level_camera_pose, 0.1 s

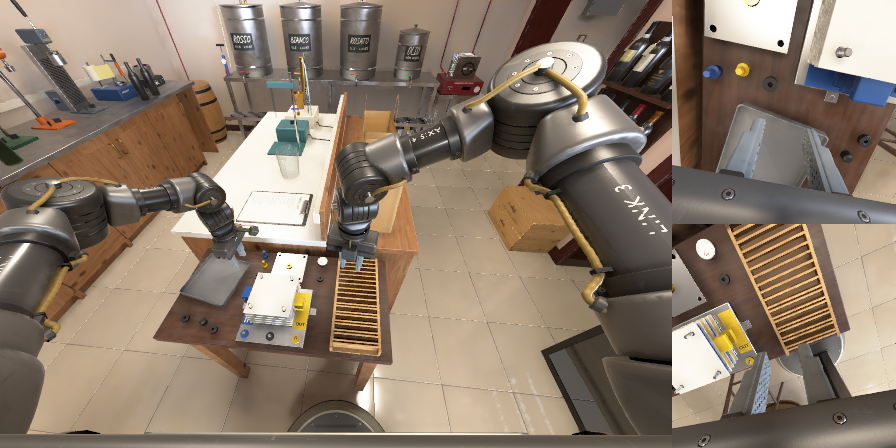R 39 495 333, 0 100 0, 97 0 -26, 30. L -330 632 447, 0 100 0, -12 0 -99, 39. Base. Head 0 46. Camera 1616, 0 72 70, 100 0 0
R510624333500600500597500474030 L417658362500600500488500401039 B500500500 E500500

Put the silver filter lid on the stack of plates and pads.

L418658362500600500488500401039 B500500441
